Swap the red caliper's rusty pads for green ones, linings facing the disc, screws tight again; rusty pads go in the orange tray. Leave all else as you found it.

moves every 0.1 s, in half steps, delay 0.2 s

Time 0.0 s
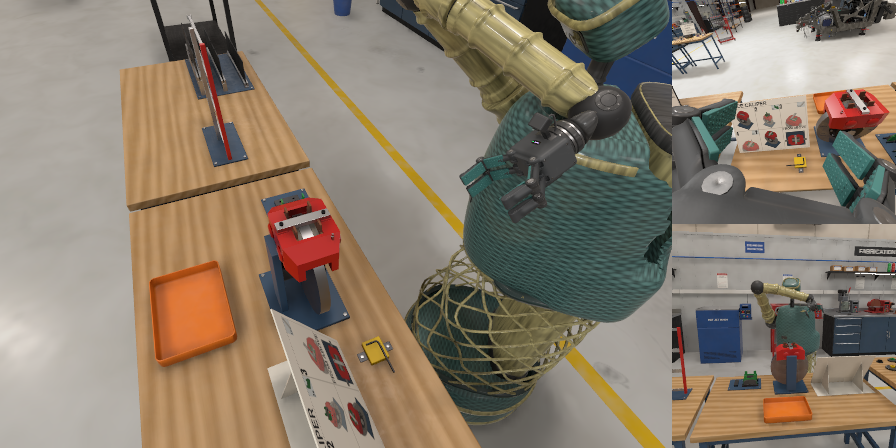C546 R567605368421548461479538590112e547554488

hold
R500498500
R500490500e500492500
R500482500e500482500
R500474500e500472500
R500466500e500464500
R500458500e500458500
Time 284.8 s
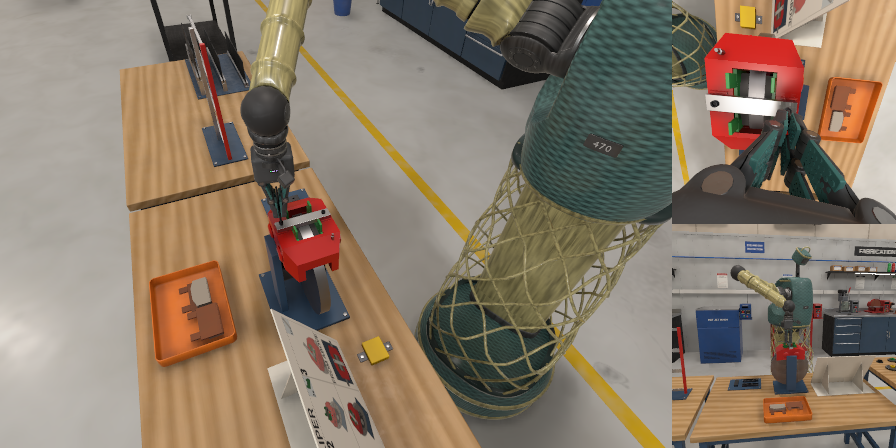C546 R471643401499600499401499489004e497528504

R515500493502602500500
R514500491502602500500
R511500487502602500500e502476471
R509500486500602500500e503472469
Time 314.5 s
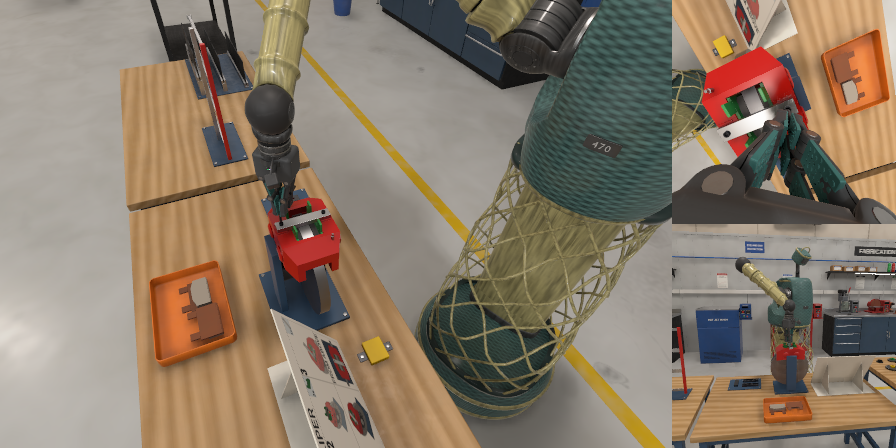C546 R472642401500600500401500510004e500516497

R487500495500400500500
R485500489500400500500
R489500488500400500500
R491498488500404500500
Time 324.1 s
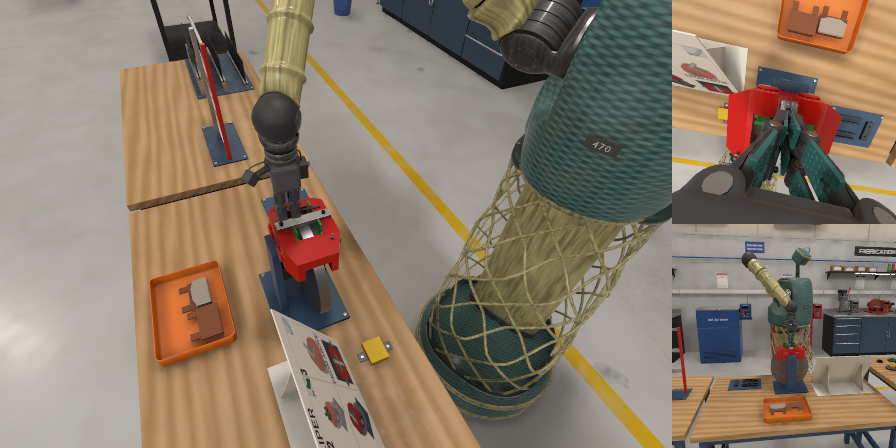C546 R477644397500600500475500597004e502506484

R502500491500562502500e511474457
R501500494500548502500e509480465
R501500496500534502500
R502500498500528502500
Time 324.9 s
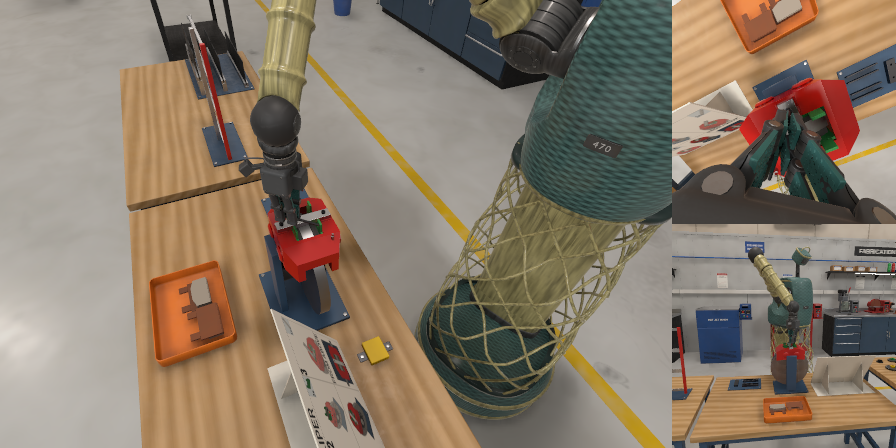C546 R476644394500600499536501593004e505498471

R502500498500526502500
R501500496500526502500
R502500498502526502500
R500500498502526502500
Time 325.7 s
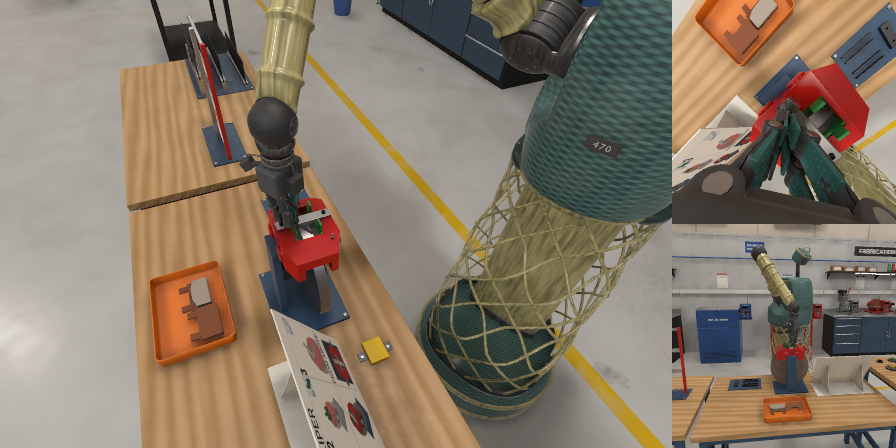C546 R476644393501600499563500578004e507495466

R500500498502528502500
R499500496502528502500
R499500496502528502500
R500500498502528502500
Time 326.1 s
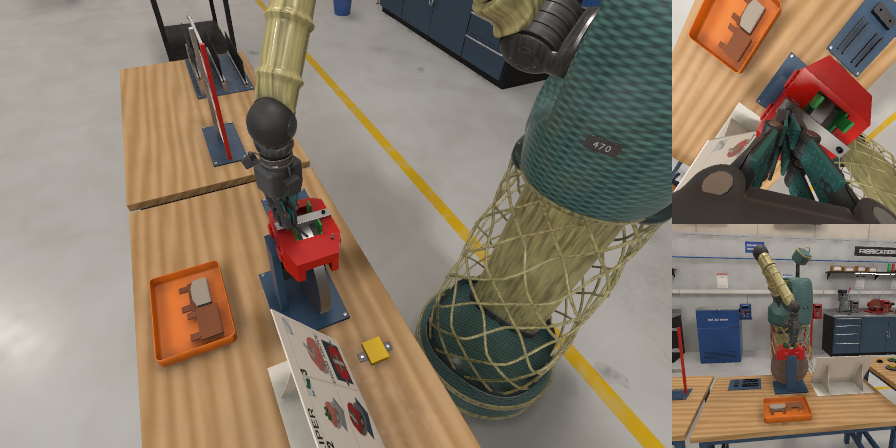C546 R475644393501600499574500568004e508493463

R500500498502528502500
R502498500500496500500
hold
hold
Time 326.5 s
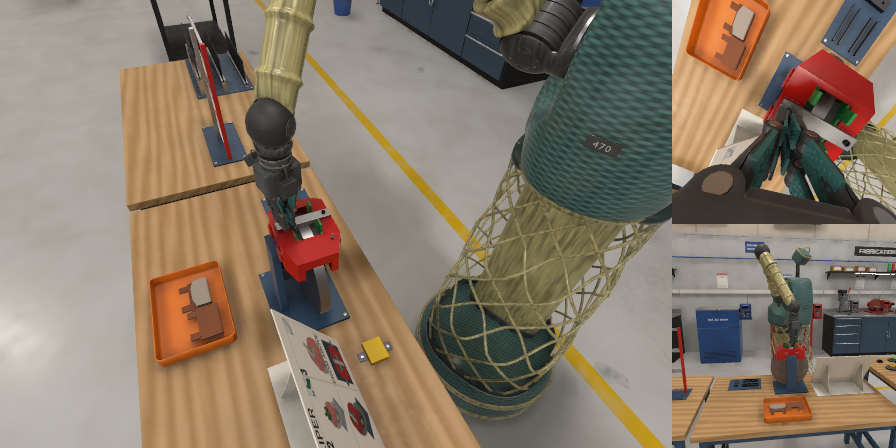C546 R475644392501600498580500560004e508492461

hold
hold
R502500498500500500510
R502498500500500500508
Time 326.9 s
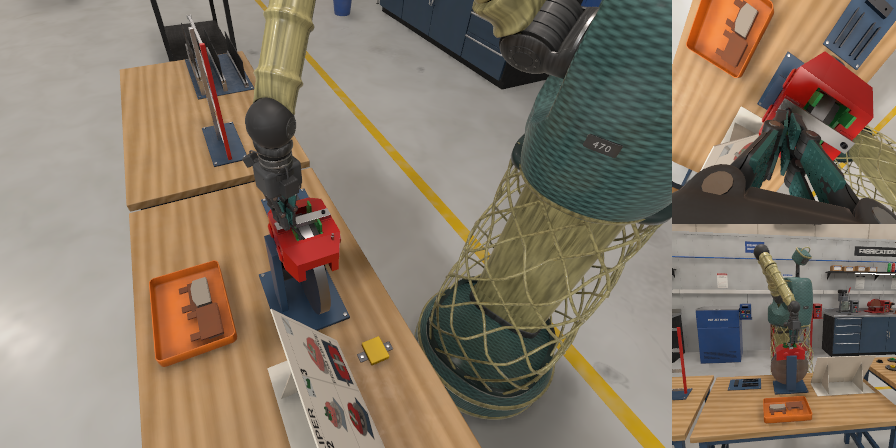C546 R475644393501600499577500563004e508493462

hold
hold
hold
hold
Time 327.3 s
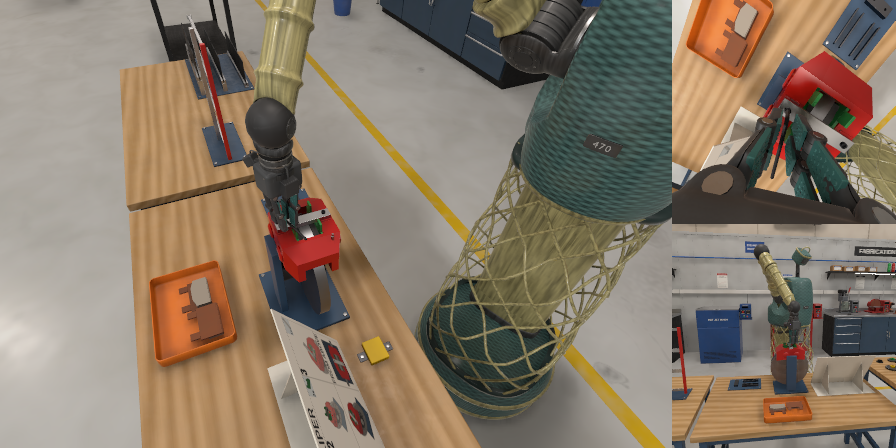C546 R475643393501600499577500563016e508493462

hold
hold
R510500488
R521502475502498502500
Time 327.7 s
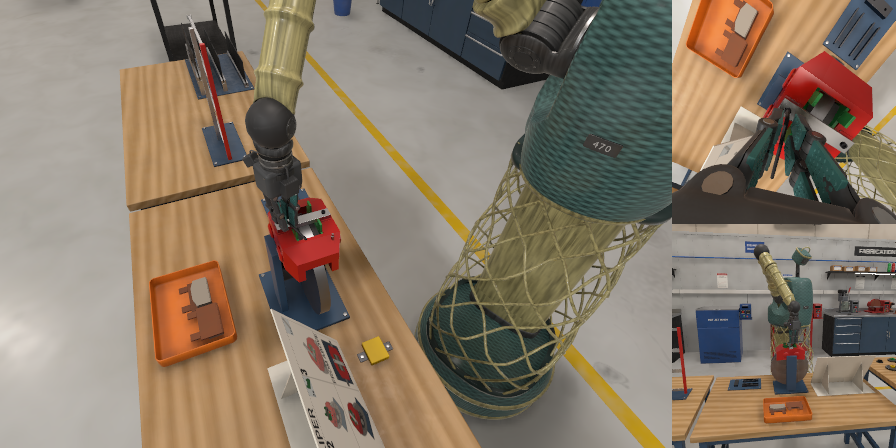C546 R475643393501600499577500563014e508493462

R532502460505498503500
R540502452505498503500
R538502459503498503500
R528502471502498502500
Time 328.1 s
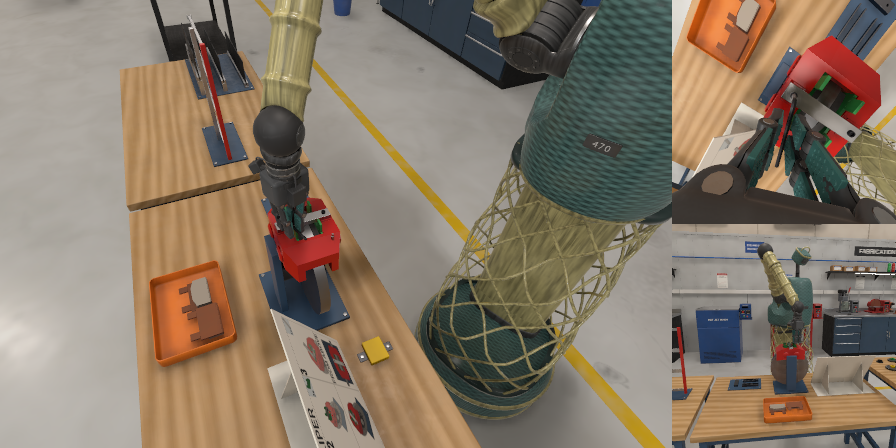C546 R480644386499600501577500564014e509491455

R513500485
R503500495500500500500
R500500500
hold
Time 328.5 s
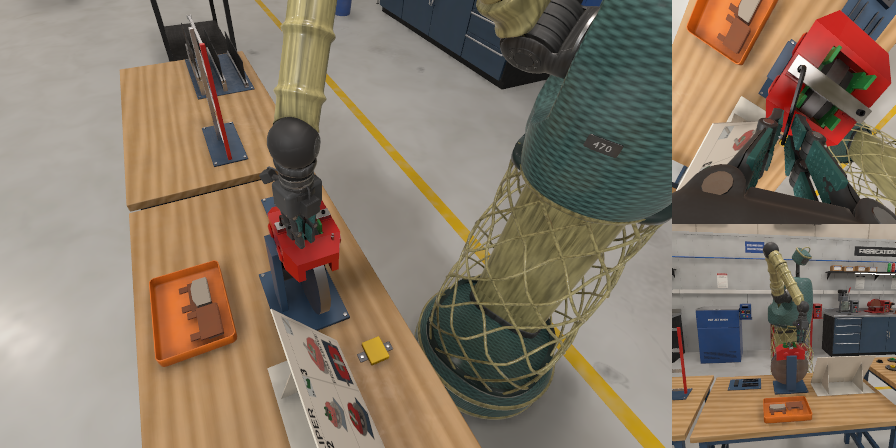C546 R485644381498600502576500565014e512490446

R502498500500500500486
hold
R500500500
hold
hold
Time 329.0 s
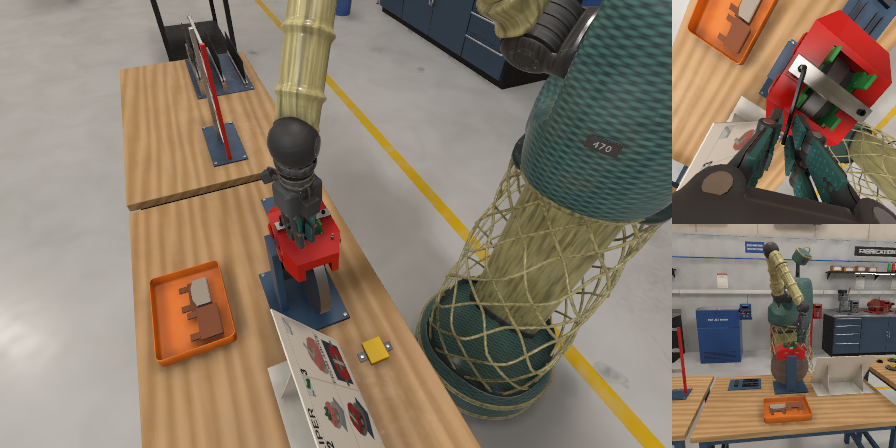C546 R485644381498600502576500565014e512489446

hold
hold
hold
hold
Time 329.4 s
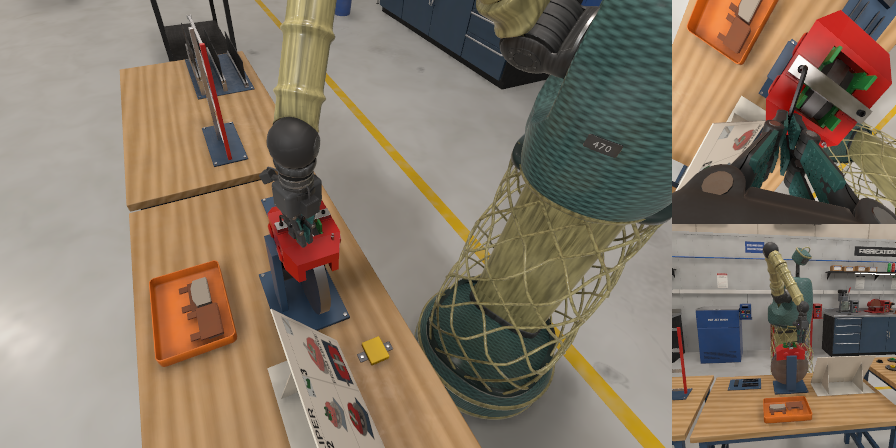C546 R485644381498600502576500565004e512490446

R502500500
R502500502500498500500
hold
hold
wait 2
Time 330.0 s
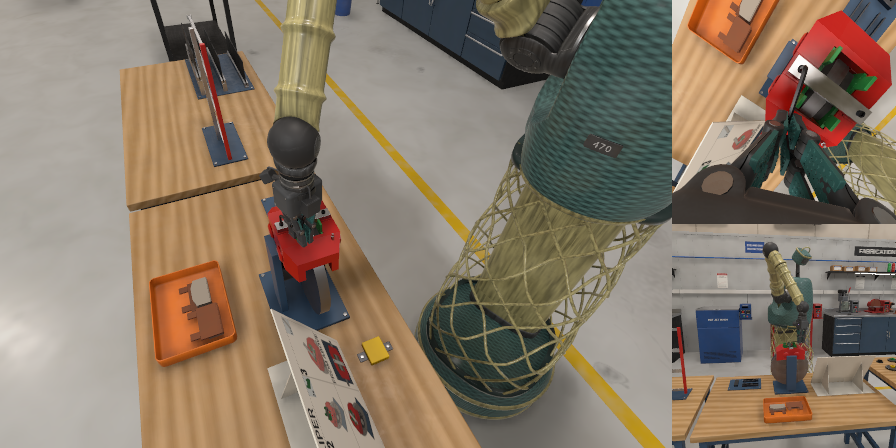C546 R485644381498600502575500566004e512490446

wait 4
R500496502500500500500
R500494502
R500490500
R500490500
hold
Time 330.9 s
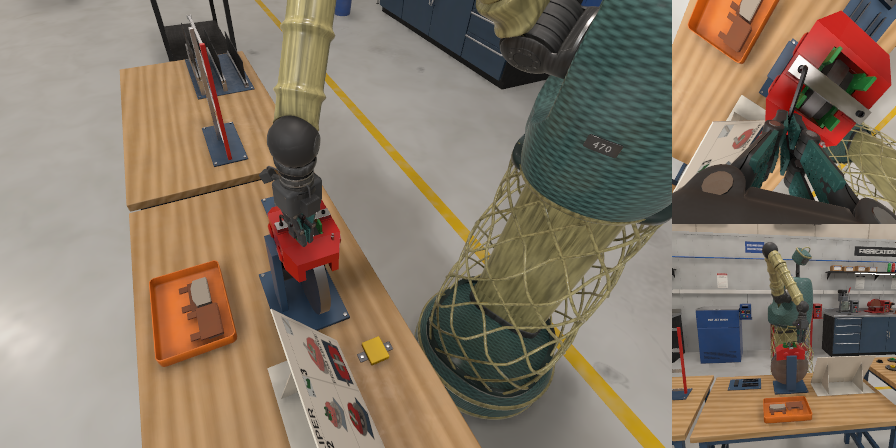C546 R485644382499600501575500566004e512489448

hold
hold
hold
R502484500
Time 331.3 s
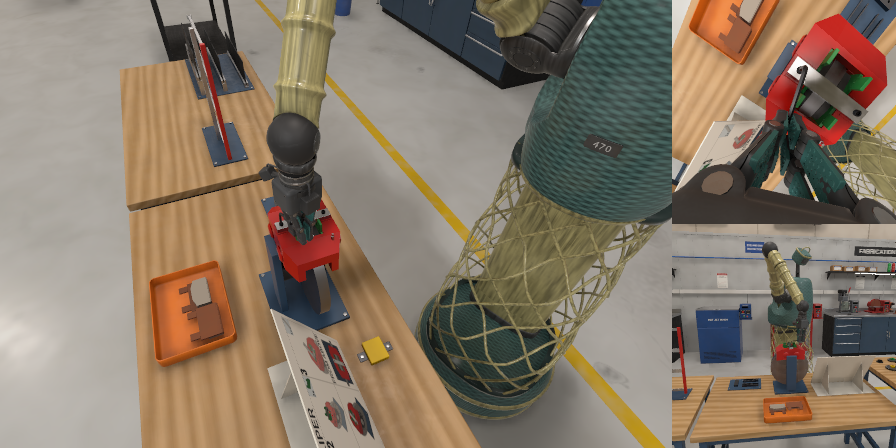C546 R485643382498600502575500566004e512489447

R504472499500496500500
R507470496502482500500
R513478493502464500500
R520486487502444500500
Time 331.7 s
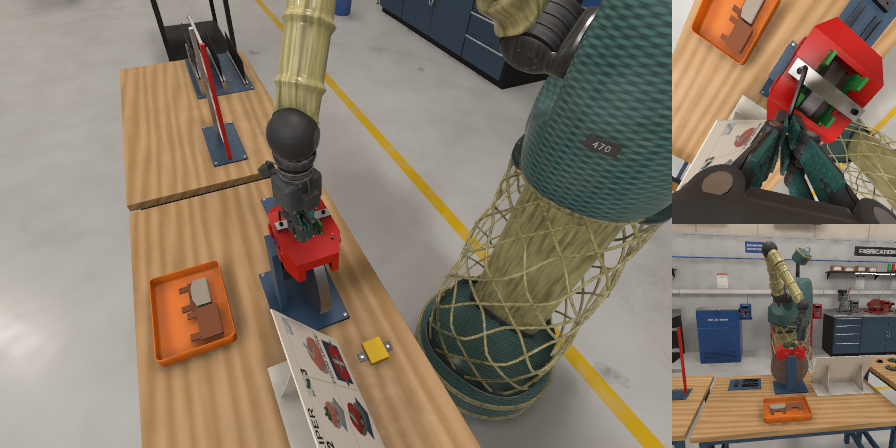C546 R485640381498600502574500567004e513487449

R525494484504428499500
R531496481504412499500
R534494478504402499500e483520516
R536494478504398499500e485520514
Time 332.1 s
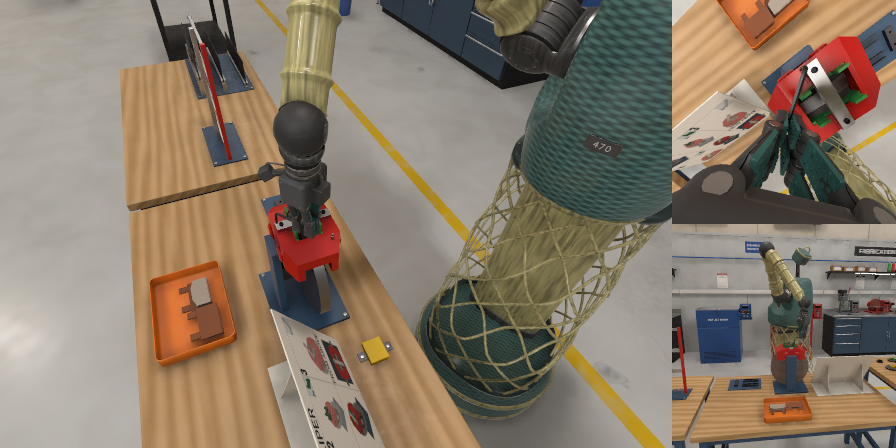C546 R489637379497600503544498590004e511489454

R536494478506396499500
R534496478506396499500
R534494478503396497500
R534494480503398497500
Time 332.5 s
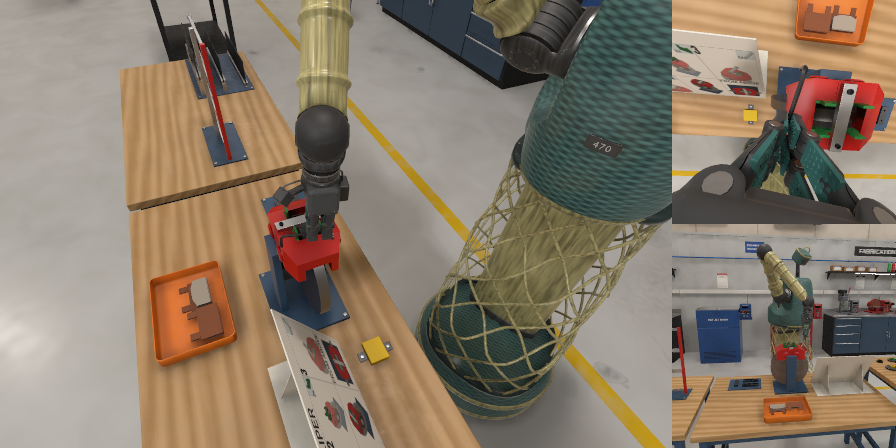C546 R496636375495600504471495596004e508493457

R536494479504396499500
R536494478504396499500
R536496476506396499500e489516496
R534500478508398498500e491514486
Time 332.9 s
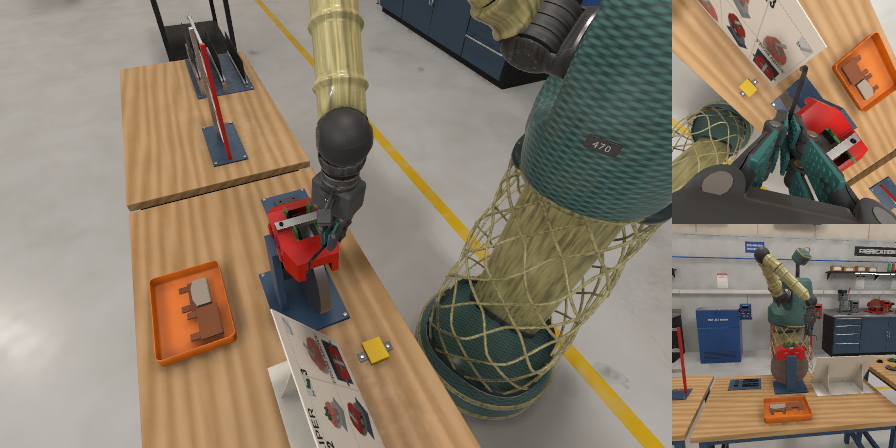C546 R503634370493600502413492548004e504498460

R536504476508398500500
R537514475511398504500
R539524475514398507500
R541536472519402510500
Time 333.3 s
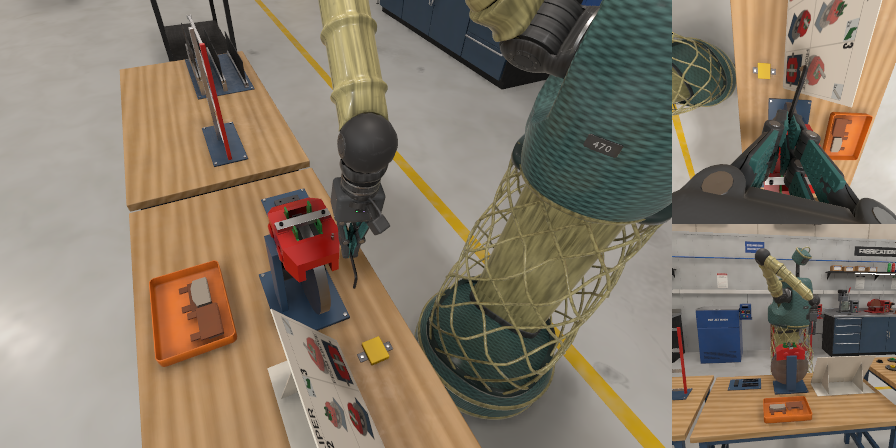C546 R510634365491600502404492473004e502501457

R540544470520406514500
R540552470520406518500
R539554471521408520500
R540556470523408519500
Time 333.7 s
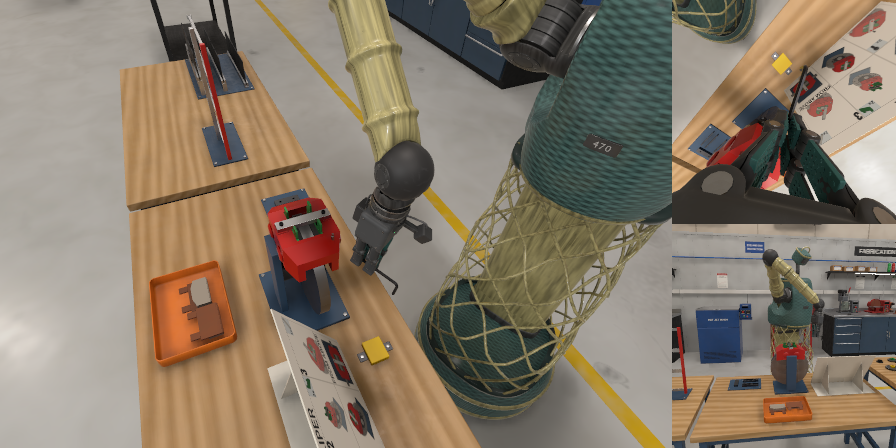C546 R519642360480598505448494415004e503503440

R540556468523410519500
R540558470523410519500
R540560470523410521500
R537564473524412525500
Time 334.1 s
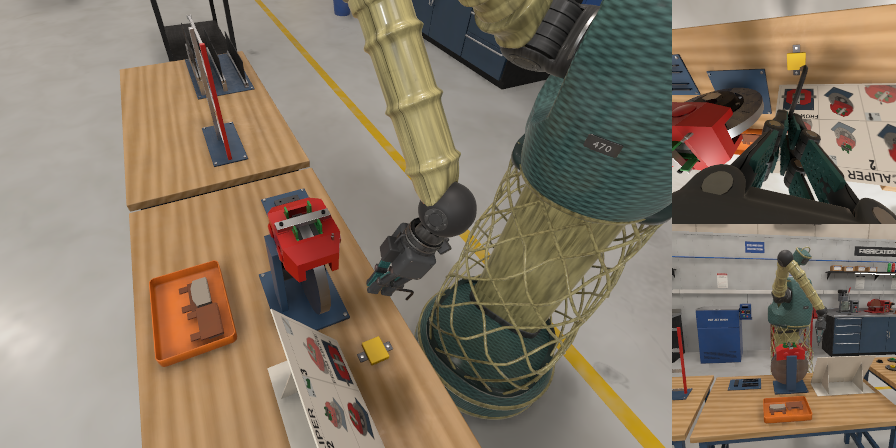C546 R527654353464593501514507401004e510504415

R532570476527418531500e557552372
R528578479531426538500e525596392
R521584485531434544500e493640415
R513590493530444551500e489666423
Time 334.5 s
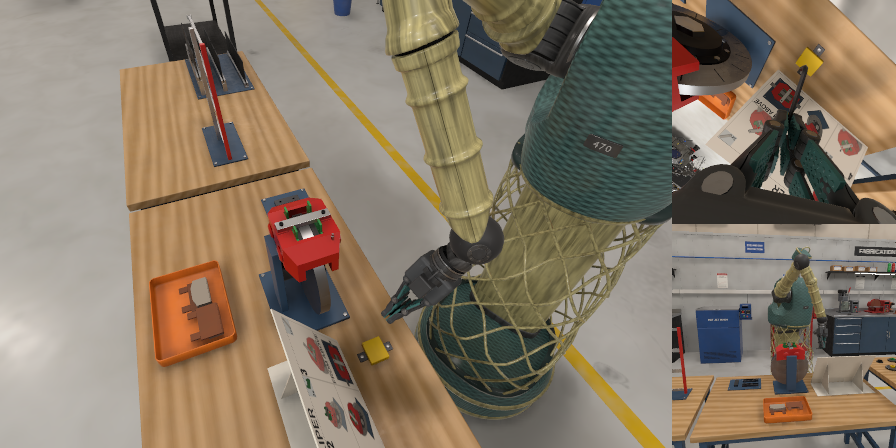C546 R535668348449585490567532433004e522512388

R505588497526454554500e499674431
R506588501525460556500e531670421
R505586503523466556500e571646406
R505588503521466559500
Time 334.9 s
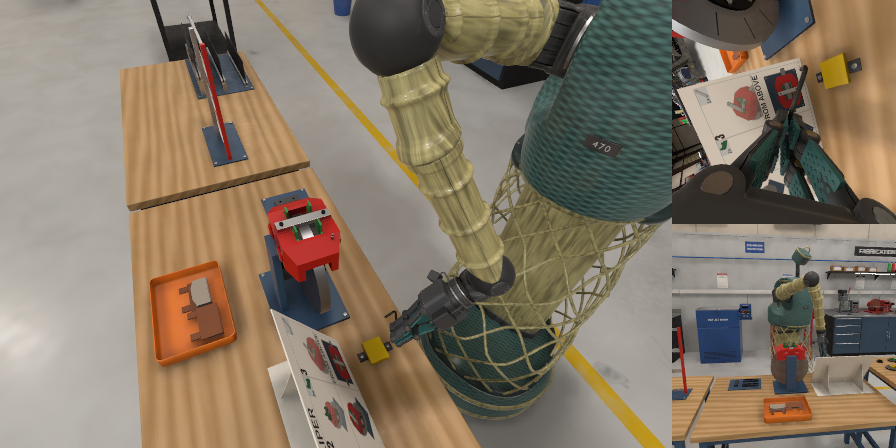C546 R538689345426563479567571479004e524552366

R504588501521466557500
R504588501516474546500e592638444
R500584502511484530500e562618474
R498570502506492517500e533586493
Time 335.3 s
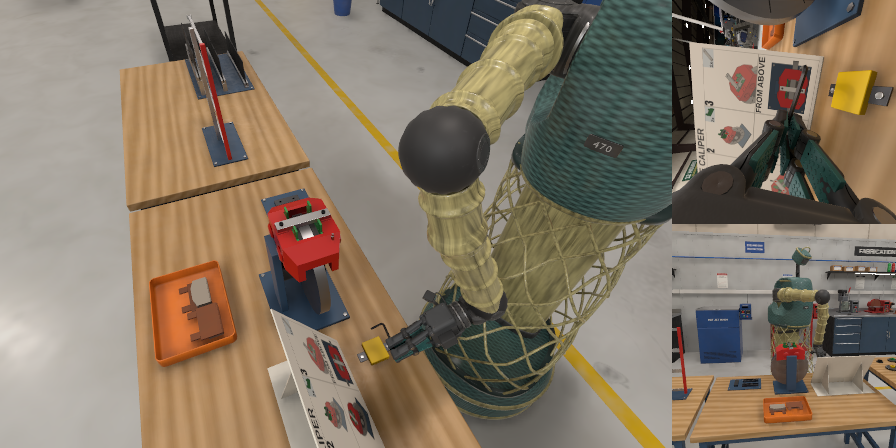C546 R540708345413534465534594505004e546582349

R498548502
R498522502
R498506502
hold
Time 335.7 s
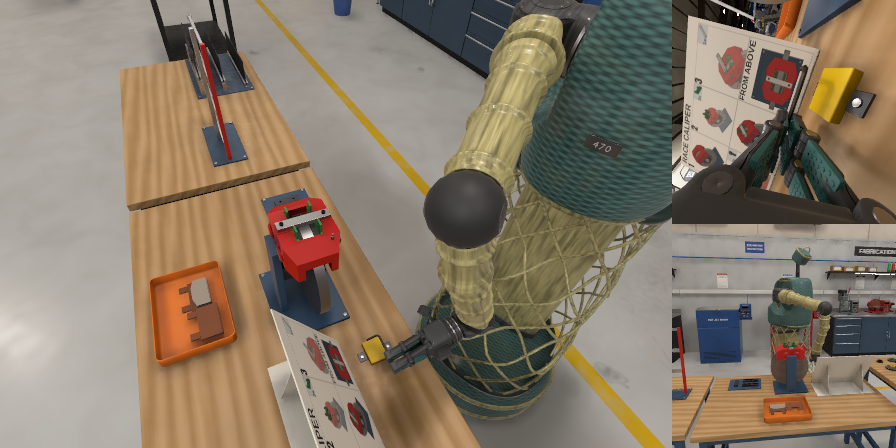C546 R540721346411525462523597510004e551594348

R498500500
hold
hold
hold
R504510501500496500500
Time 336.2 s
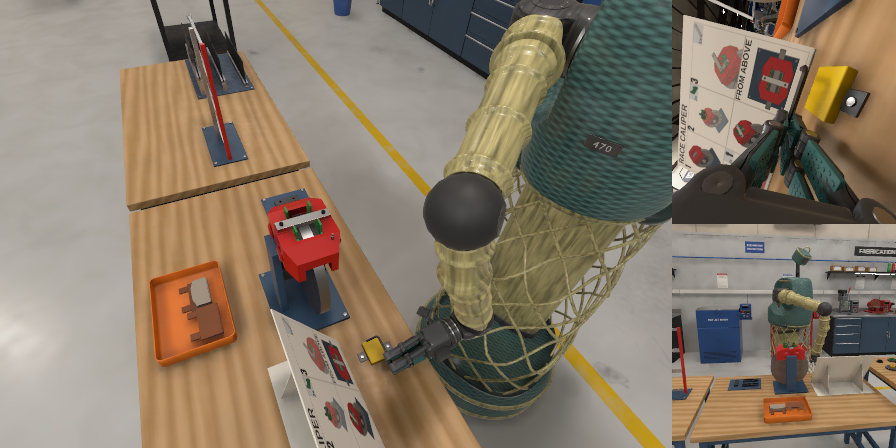C546 R540722346411526462524597510004e551595348

R507520503498490498500
R507526503
R504524501500494498500
R502516502
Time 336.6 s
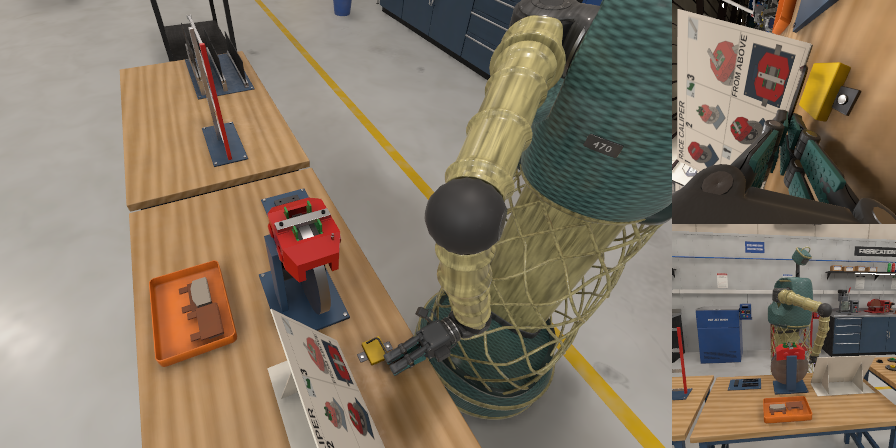C546 R541725346413526458524597510004e552599348

R502504502500498500500
hold
R500500500
hold
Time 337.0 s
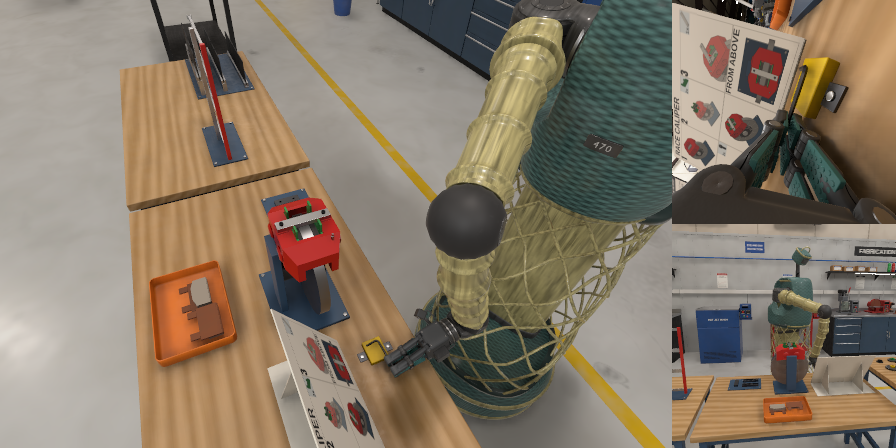C546 R541727346414526456524597511004e553600348

hold
R500500500500500500521
hold
hold
hold
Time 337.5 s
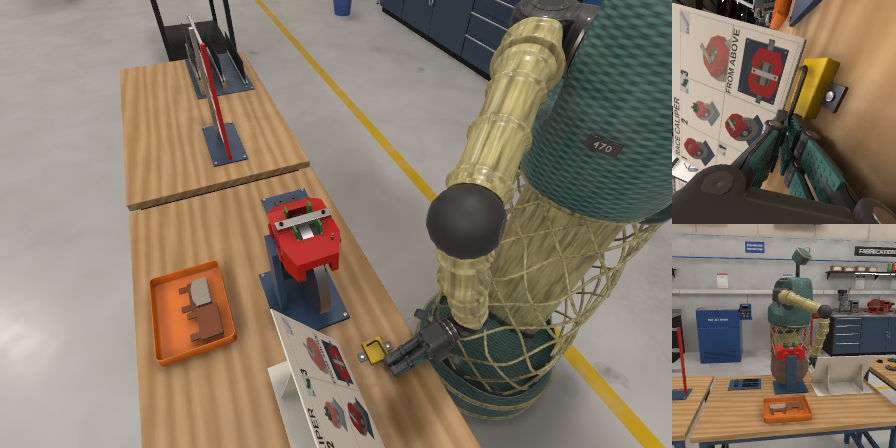C546 R541727346414526456524597511009e553600348

hold
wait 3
R513498505
R529496510
R545490519
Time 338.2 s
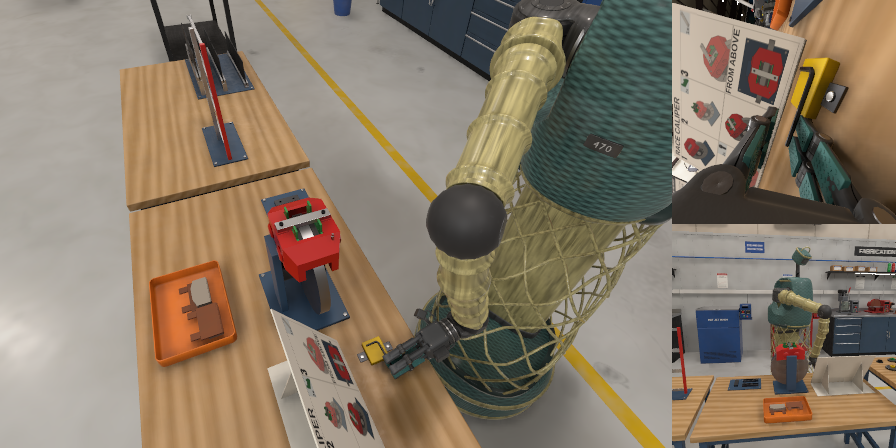C546 R541727346414526456523597511027e553601348

R556480522
R556454522e510486492
R550432520
R541422517
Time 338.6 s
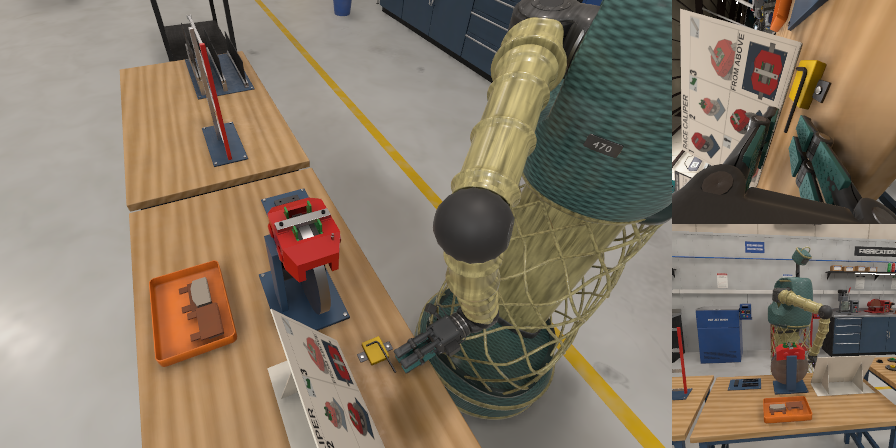C546 R550725350414526456524597511027e556601347

R536424516
R529442510
R518462506
R507482503
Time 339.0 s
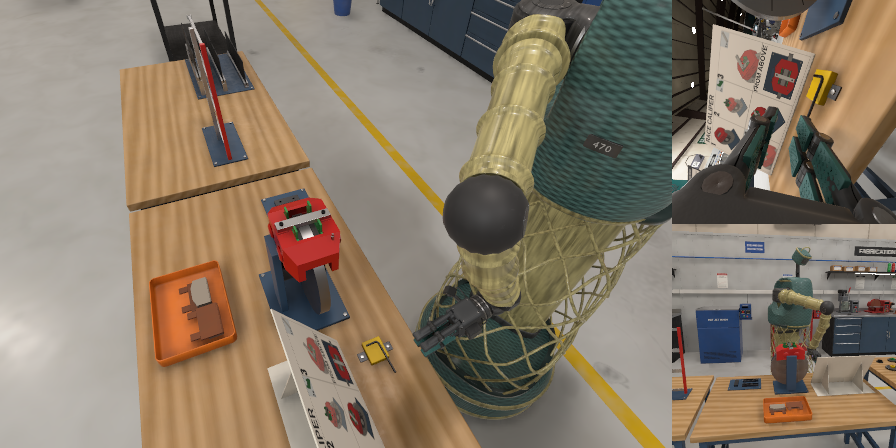C546 R559710354414527456524596511027e557591344

R500494502
hold
hold
R500500500500500500540
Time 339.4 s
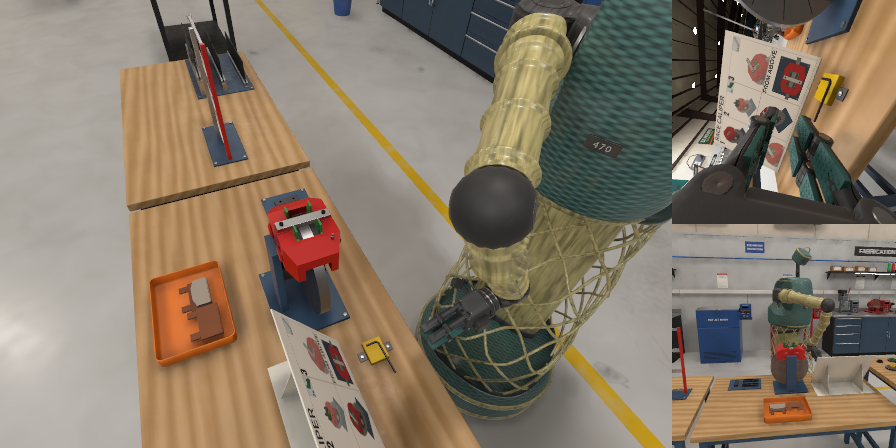C546 R562705355414526456524597511027e558588343

R500500500500500500540
R500500500500500500540
R500500500500500500527
hold
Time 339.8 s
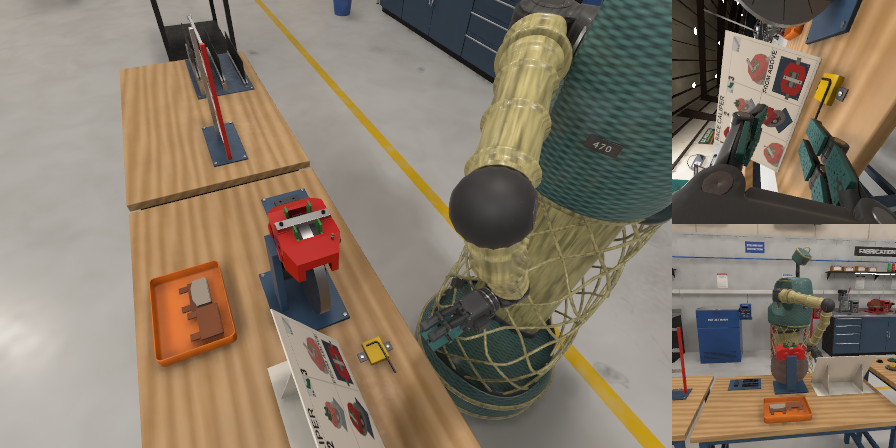C546 R562705355414526456524597511065e558588343

hold
hold
hold
hold
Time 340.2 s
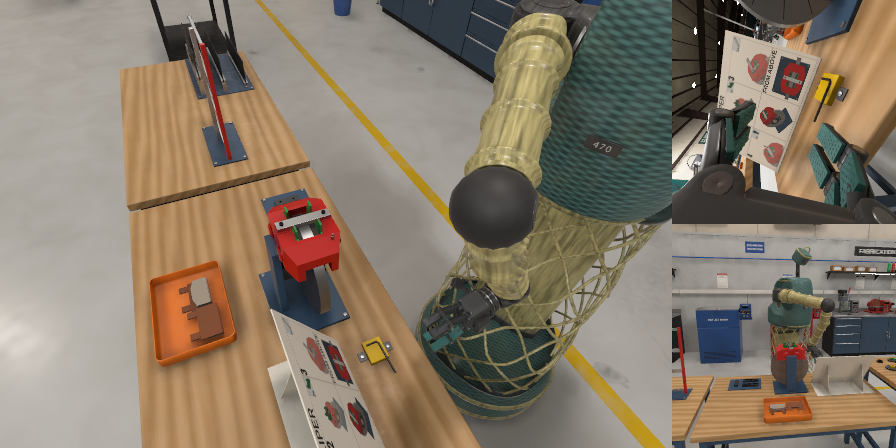C546 R562705355414526456524597511080e558588343

hold
hold
hold
hold
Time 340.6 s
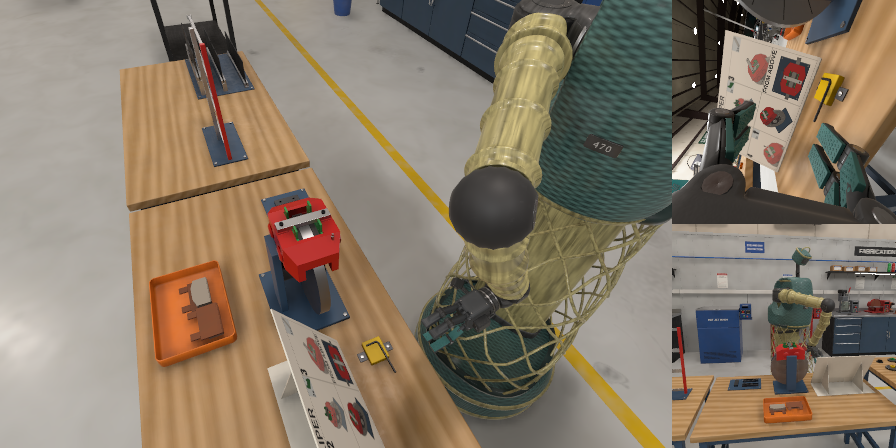C546 R562705355414526456524597511080e558588343

hold
hold
hold
hold
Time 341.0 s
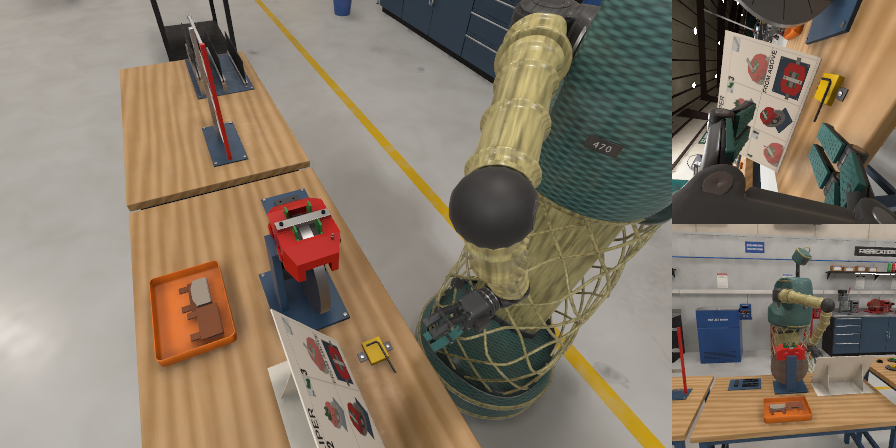C546 R562705355414526456524597511080e558588343

done
